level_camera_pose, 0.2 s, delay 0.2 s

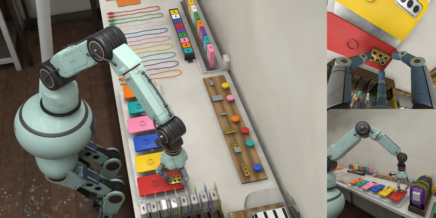R -33 1387 1008, 2 100 1, 98 -2 17, 53, tips 0 -34 146, 30 18 146, -29 18 146. Base. Camera 1458, -4 72 70, 100 6 0
R492847502502600501598498517053t500500500i500500500m500500500 B500500500

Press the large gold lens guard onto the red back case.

R499848503511599502598488518055t500499500m499500501
